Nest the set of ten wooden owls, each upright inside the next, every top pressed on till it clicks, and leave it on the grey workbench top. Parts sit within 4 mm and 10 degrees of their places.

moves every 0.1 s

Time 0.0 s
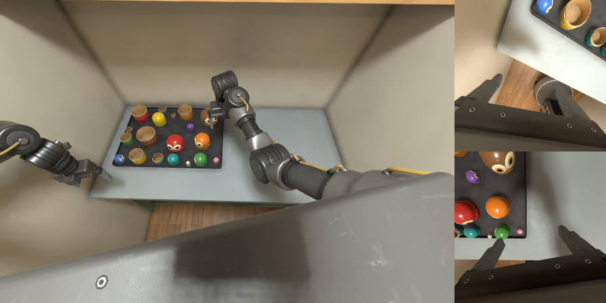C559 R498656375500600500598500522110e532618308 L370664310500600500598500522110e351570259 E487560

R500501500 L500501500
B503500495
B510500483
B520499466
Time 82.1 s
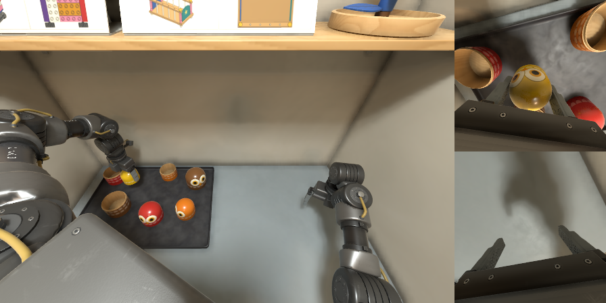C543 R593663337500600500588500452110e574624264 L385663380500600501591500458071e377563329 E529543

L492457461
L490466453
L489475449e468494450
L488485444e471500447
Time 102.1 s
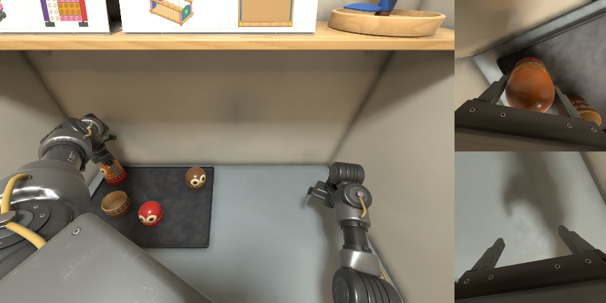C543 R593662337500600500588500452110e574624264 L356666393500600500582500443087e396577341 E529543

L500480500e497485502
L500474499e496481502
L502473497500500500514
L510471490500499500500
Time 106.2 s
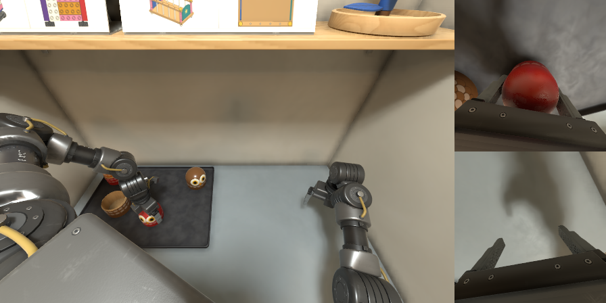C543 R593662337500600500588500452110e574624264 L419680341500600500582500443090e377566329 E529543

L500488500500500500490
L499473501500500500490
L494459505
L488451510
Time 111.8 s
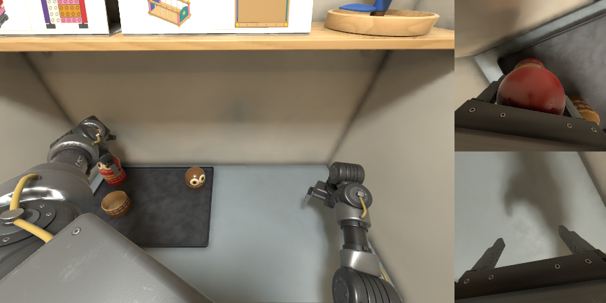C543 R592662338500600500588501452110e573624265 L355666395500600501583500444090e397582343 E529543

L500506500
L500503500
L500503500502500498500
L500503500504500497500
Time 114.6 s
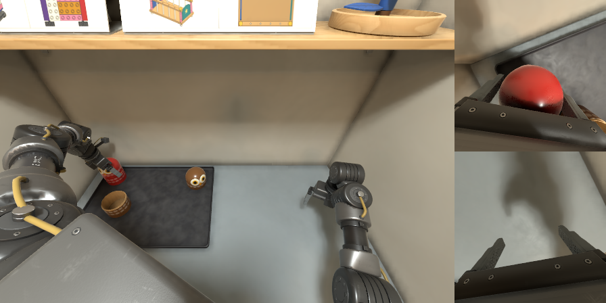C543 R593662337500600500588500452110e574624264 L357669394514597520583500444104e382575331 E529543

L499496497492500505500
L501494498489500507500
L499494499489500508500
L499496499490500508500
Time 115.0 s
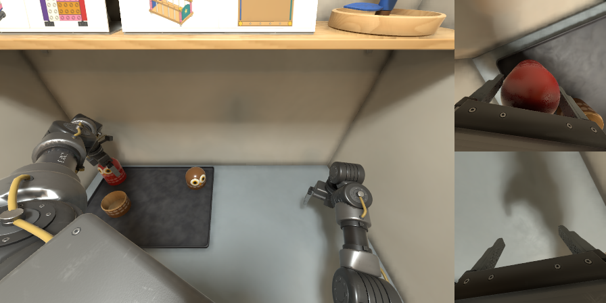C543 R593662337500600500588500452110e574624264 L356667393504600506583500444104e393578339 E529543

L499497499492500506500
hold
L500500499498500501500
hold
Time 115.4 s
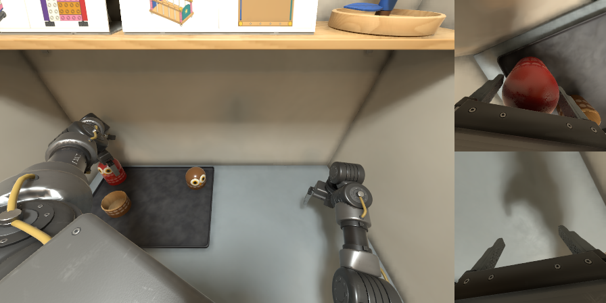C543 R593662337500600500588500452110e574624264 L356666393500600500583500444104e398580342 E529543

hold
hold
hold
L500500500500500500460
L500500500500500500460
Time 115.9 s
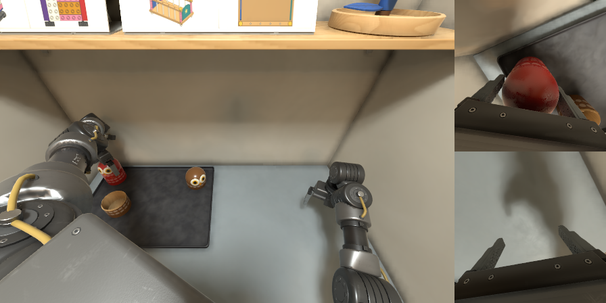C543 R593662337500600500588500452110e574624264 L356666393500600500583499444093e398580342 E529543

L500501500500500500460
L500501500500500500490
L500501500500500500490
L500504500500500500490
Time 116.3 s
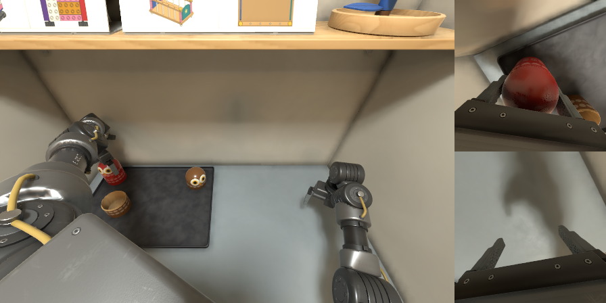C543 R593662337500600500588500452110e574624264 L356666393501600500583499444090e398580342 E529543

L501506500
L501510500
L501514500
L501515500500501500500
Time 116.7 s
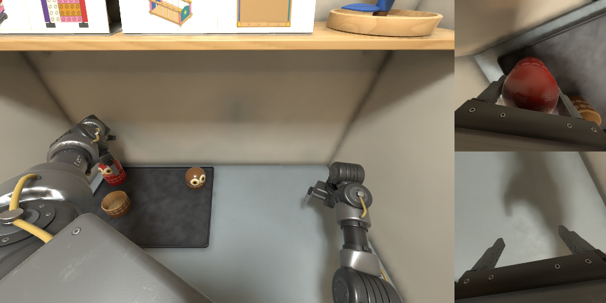C543 R592662338500600500588500452110e573624265 L355666394500600500583500444090e398582342 E529543

hold
hold
hold
L501497500
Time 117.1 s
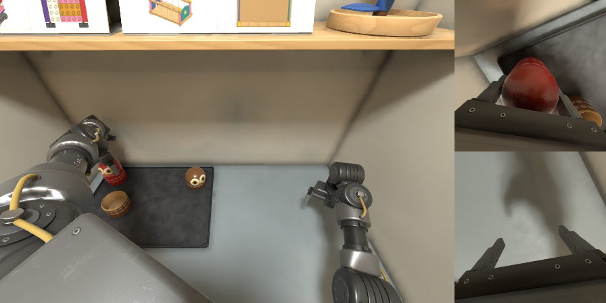C543 R592662338500600500588500452110e573624265 L355666394500600501583500444090e398582342 E529543

L501481499
L502466492500502500500e477456497
L508456483500504500500e454444481
L514454474499508499500e442447464
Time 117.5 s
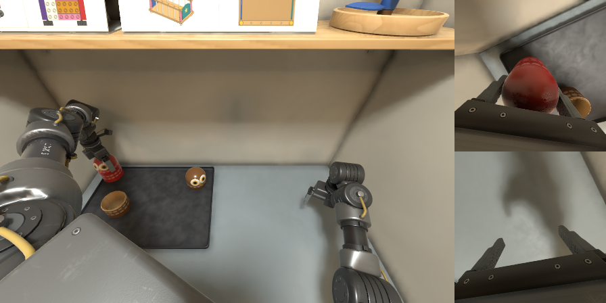C543 R593662337500600500588500452110e574624263 L358654389500600500581500441090e390568339 E529543

L516461469500512499500
L517473468500514500500
L518483467500516500500
L520489464500519499500
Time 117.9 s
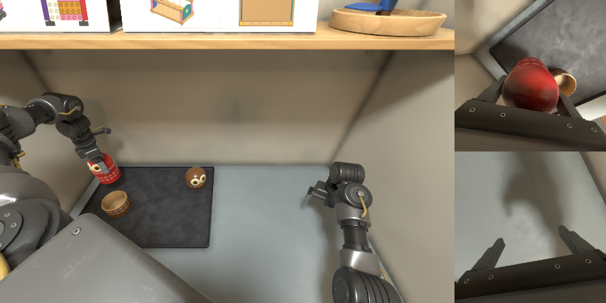C543 R593662337500600500588500452110e575624264 L365644377499600500567500426090e371557321 E529543

L521494460500520499500
L522496458500520499500
L522499457499520500500
L522502457499519500500
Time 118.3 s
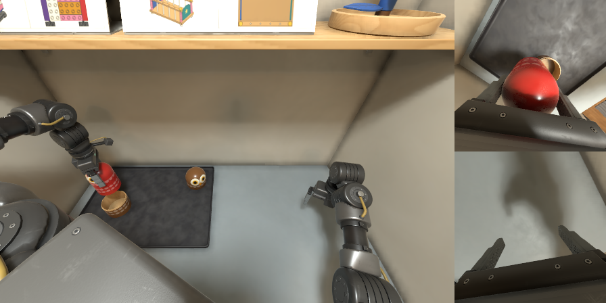C543 R593662337500600500588500452110e574624264 L373643361499600500544500410090e361556307 E529543

L519508464500514500500
L515512473500509499500
L508511485499505499500
hold
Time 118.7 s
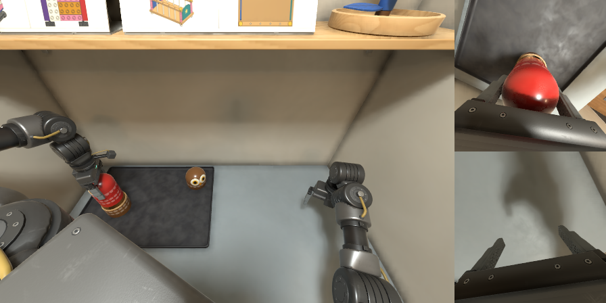C543 R593662337500600500588500452110e574624264 L378647352500600500533500406090e358556300 E529543

L501502500
hold
hold
hold
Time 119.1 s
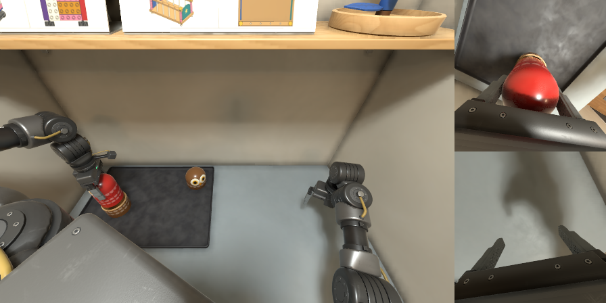C543 R593662337500600500588500452110e574624264 L378647352500600500533500406090e358556300 E529543

hold
L500506499
L501513499500501500500
L501522499500508500500
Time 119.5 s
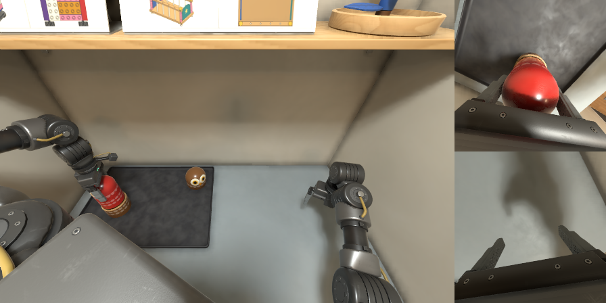C543 R593662337500600500588500452110e574624264 L378651352500600500532500405090e358556300 E529543

L501529500501515500500
L500533499501519500500
L500532499500520500500
L500522499500520500500
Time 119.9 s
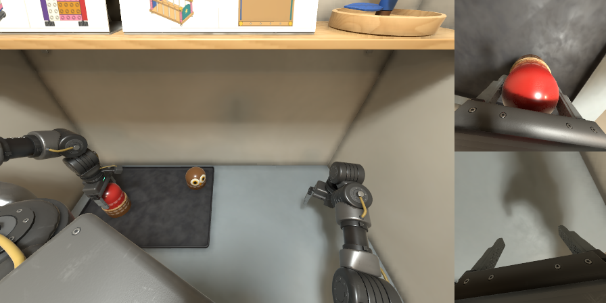C543 R593662337500600500588500452110e574624264 L378663351500600500507500400090e360557305 E529543

L501512500500519500500
L501504499500512500500
L501501500500505500500
hold
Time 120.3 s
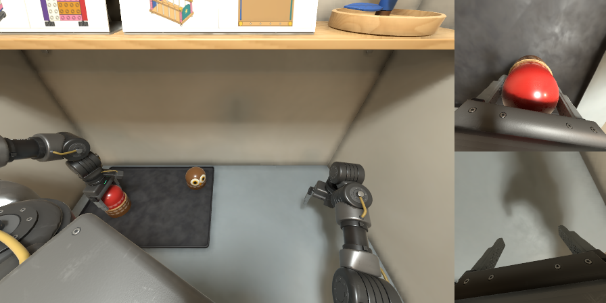C543 R593662337500600500588500452110e574624264 L378665352500600500492500400090e361557307 E529543

hold
L500500500500500500510
L500500500500500500506
hold
hold
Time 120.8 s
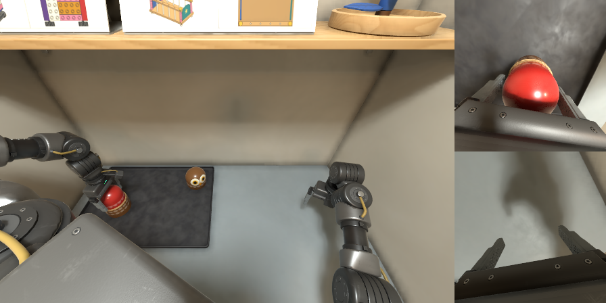C543 R593662337500600500588500452110e574624264 L378665352501600500492500400096e361557307 E529543

hold
hold
L500497499
L500478499
L503458501501500500514
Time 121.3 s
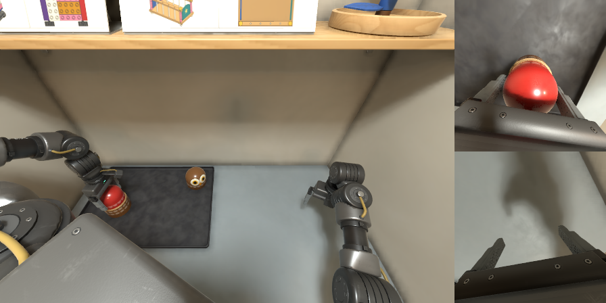C543 R593662337500600500588500452110e574624264 L378662351500600500492500400096e360557305 E529543

L513452505
L526461510
L540478518
L549493523
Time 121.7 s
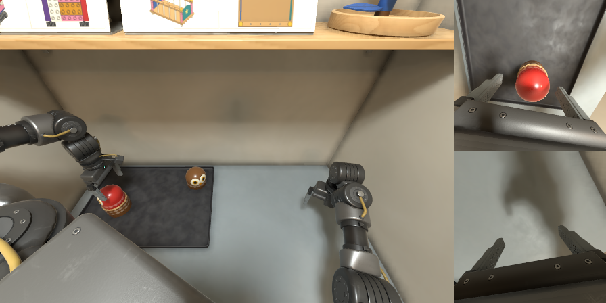C543 R593662338500600500588500452110e574624264 L387646356501600501492501400110e360556306 E529543

L554500524
L554501524
L554500523
L554501523e534502543
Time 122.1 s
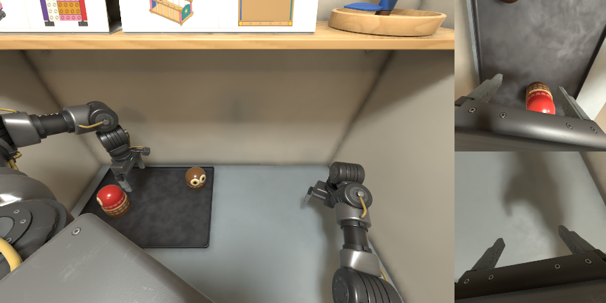C543 R593662337500600500588500452110e574624264 L408646365500600500492500400110e371557322 E529543

L554501523e537501542
L554502524e539499539
L554503524500500500500e543502538
L554504523
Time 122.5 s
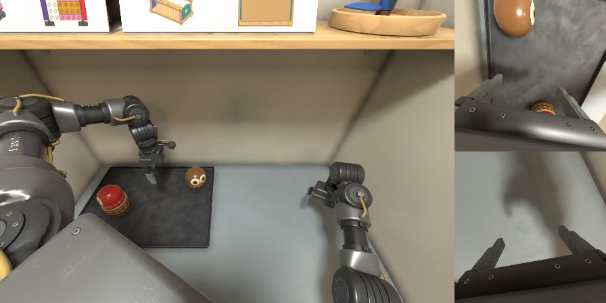C543 R593662337500600500588500452110e574624264 L429647374500600500492500400110e386558337 E529543

L553507522e547503533
L552510523e550501531
L551514523e551501526
L548518521e550506522
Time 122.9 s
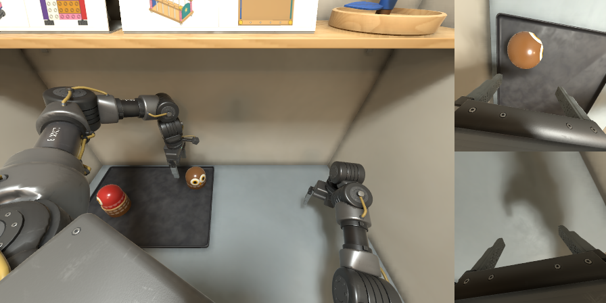C543 R593662337500600500588500452110e574624264 L450650384500600500492500400110e406558349 E529543

L536524515e540512515
L521525509e525517508
L509518504e512512503
L502509501
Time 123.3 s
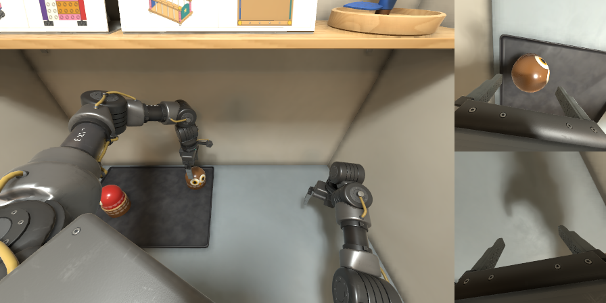C543 R593662337500600500588500452110e574624264 L460658388500600500492500400110e418563354 E529543

hold
hold
hold
hold
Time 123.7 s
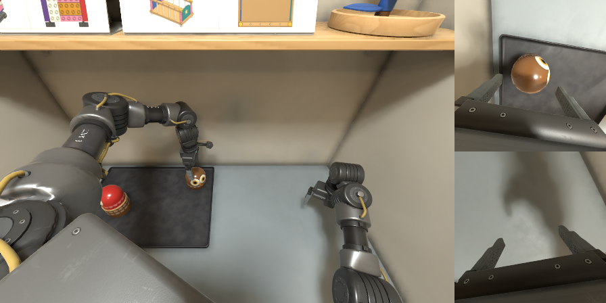C543 R593662337500600500588500452110e574624264 L460659388500600500492500400110e418564354 E529543

hold
L501516499
L502531499
L501540499
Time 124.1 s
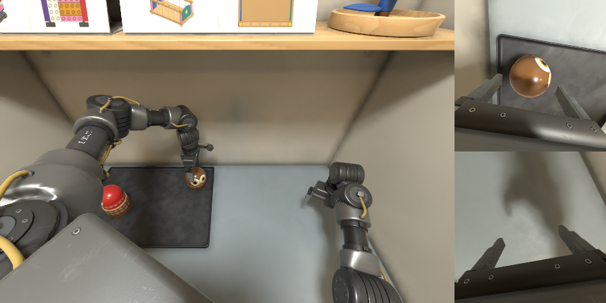C543 R593662338500600500588500452110e574624264 L461665388500600500492500400110e419567354 E529543

L501538500
L500532500
L500523499
L500515500
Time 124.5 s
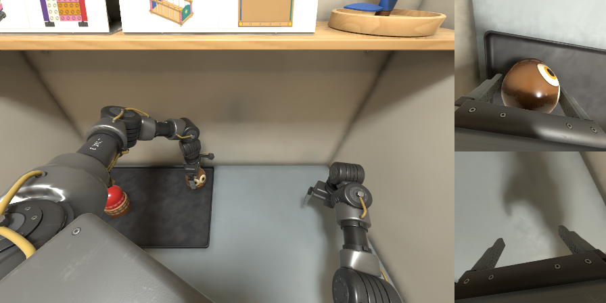C543 R593662337500600500588500452110e574624264 L461677388500600500492500400110e423575353 E529543

L500510500
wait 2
L500501500
L500501500500500500460
L500501500500500500460
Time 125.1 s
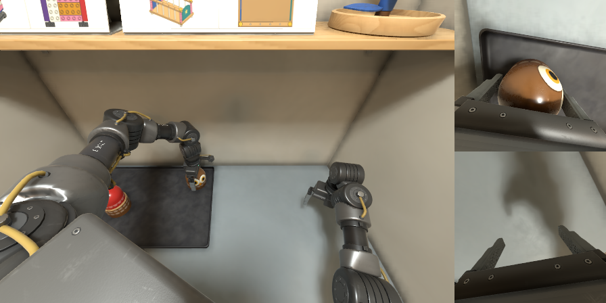C543 R593662337500600500588500452110e574624264 L461680388500600500492500400110e424576353 E529543

L500501500500500500460
hold
L500501499500500500490
L500500499500500500490
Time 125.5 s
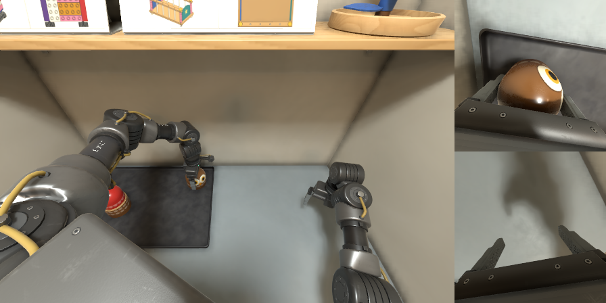C543 R593662337500600500588500452110e574624264 L461680388500600500492500400099e424576353 E529543

L500493499500500500490
L499481500
L496466498
L490454496e477470499
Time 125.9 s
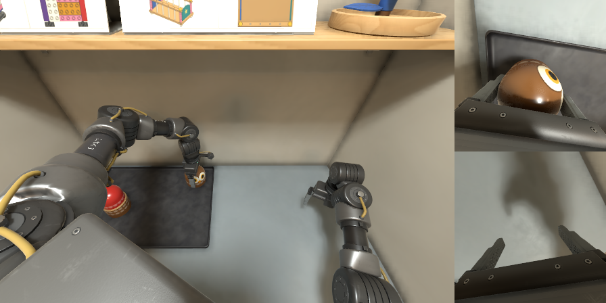C543 R593662337500600500588500452110e574624264 L460673387500600500492500400099e420572353 E529543

L483449492e472467497
L476451489
L469455486
L463461484
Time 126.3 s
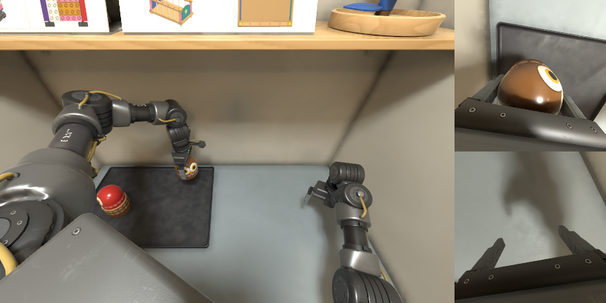C543 R593662337500600500588500452110e574624264 L451653384500600501492501400099e407560350 E529543

L458466482e457479479
L455472480e456483475
L452479478e456487471
L450485477e456497468
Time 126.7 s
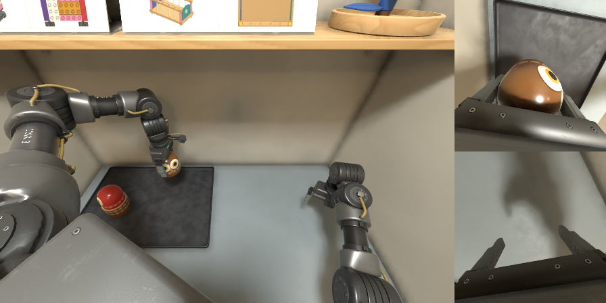C543 R593662337500600500588500452110e574624264 L434641376501600500492501400099e389554340 E529543

L449490477e459499464
L448496477
L447499477
L448500477
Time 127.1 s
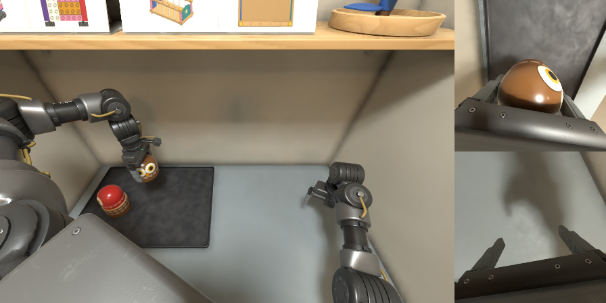C543 R593662337500600500588500452110e574624264 L413639367501600500492500400099e373554325 E529543

L448501477
L448501477
L448501477
L448502477
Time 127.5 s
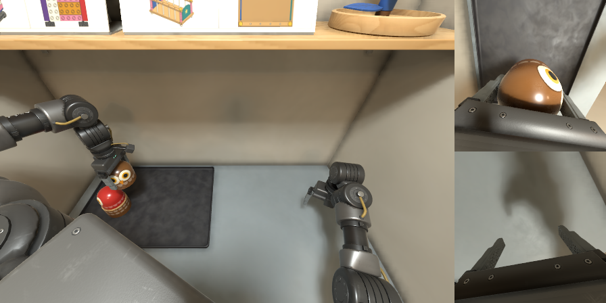C543 R593662337500600500588500452110e574624264 L393639358501600500492500400099e362556308 E529543

Re499500500 L455505479e484496467
L466511485e490493477
L480512491e494492489
L492509497e499495496
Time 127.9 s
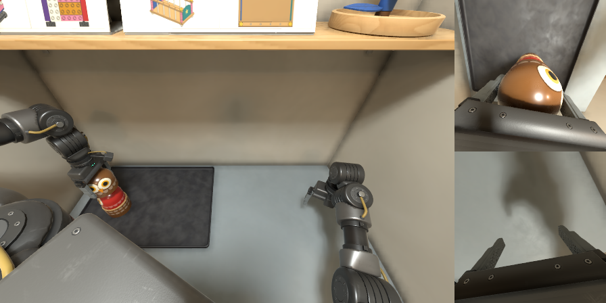C543 R593662338500600500588500452110e574624264 L378642352501600500492500400099e357555299 E529543

hold
hold
hold
hold
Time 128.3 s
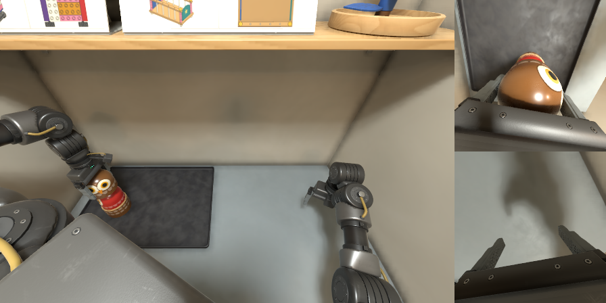C543 R593662337500600500588500452110e574624264 L378643351500600500492500400099e357554298 E529543

L501516500
L502532500
L501541500
L501539501
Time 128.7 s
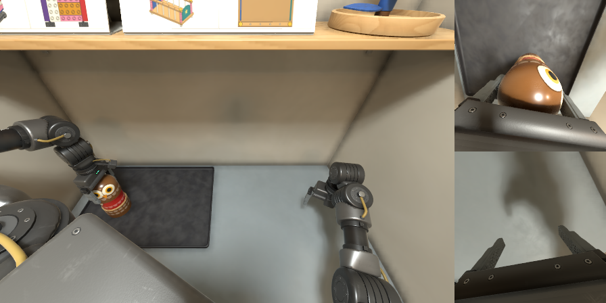C543 R593662337500600500588500452110e574624264 L378652351500600500492500400099e358555302 E529543

L500532500
L500525500
L500518499
L500514499
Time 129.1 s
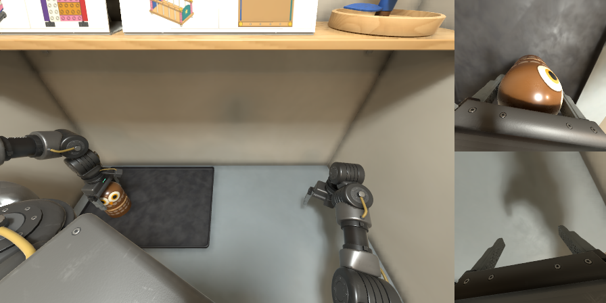C543 R593662337500600500588500452110e574624264 L378663352500600500492500400099e361556306 E529543

L501514500
L501515500
L501513500
hold
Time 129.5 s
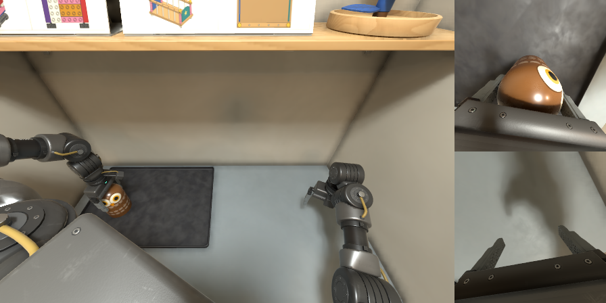C543 R592662338500600500588500452110e573624265 L377666353500600501492501400099e361557309 E529543

hold
hold
hold
L504496500
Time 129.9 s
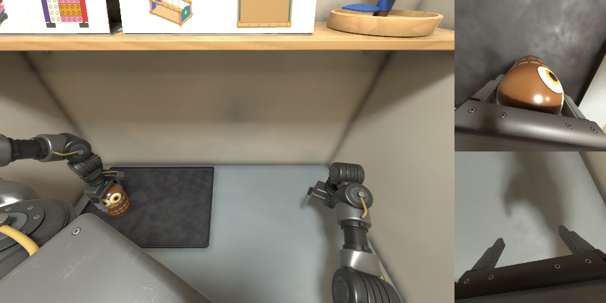C543 R592662338500600500588500452110e574624265 L378666352500600500492500400099e361557309 E529543

L511483500
L527476500
L545477498
L558484498
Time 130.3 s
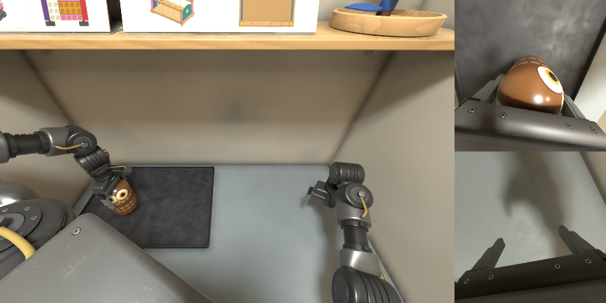C543 R593662338500600500588500452110e574624264 L391658351500600500492500400099e362556308 E529543

L560489500
L559496500
L559499500
L560500499
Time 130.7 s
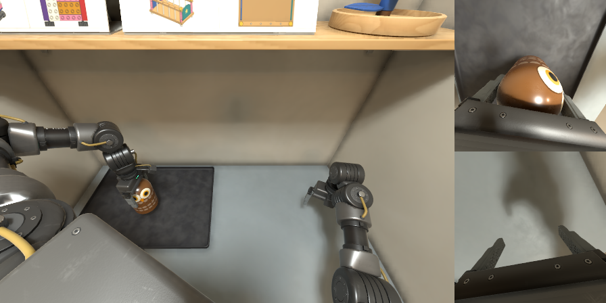C543 R593662337500600500588500452110e574624264 L415657351500600500492500400099e369559319 E529543

L560499499e533507539
L560499499e537505539
L559499499e542504539
L558500499e544508536
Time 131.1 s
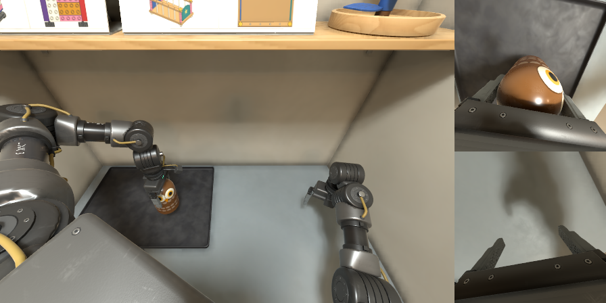C543 R593662337500600500588500452110e574624264 L438657351500600500492500400099e383562334 E529543

L559500499e549507535
L559499499
L560498499
L560499499e558500527
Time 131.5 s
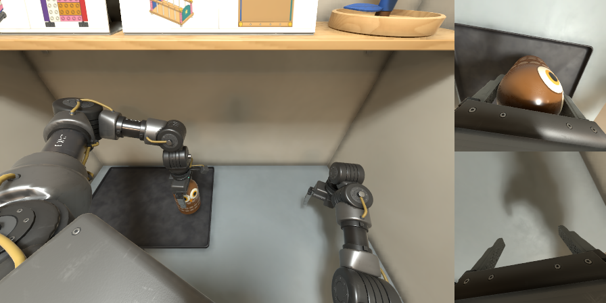C543 R593662337500600500588500452110e574624264 L461657351500600500492500400099e403565348 E529543

L559500499e560496524
L559499499e562496520
L558499498e561497515
L559500499e562494511
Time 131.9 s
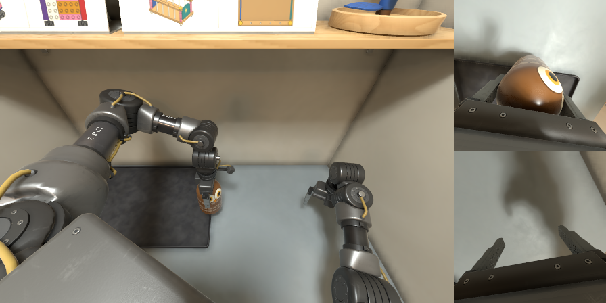C543 R593662337500600500588500452110e574624264 L485656350500600500492500400099e427563356 E529543

L556502499e557495507
L543510499e544503503
L527516499
L512514500
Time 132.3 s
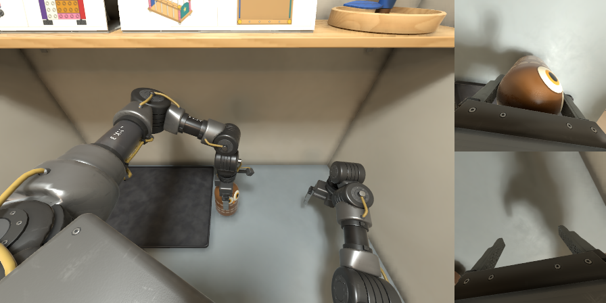C543 R592661337500600500588500452110e574624264 L500660350500600500492500400099e446564358 E529543

L503508500
hold
hold
hold
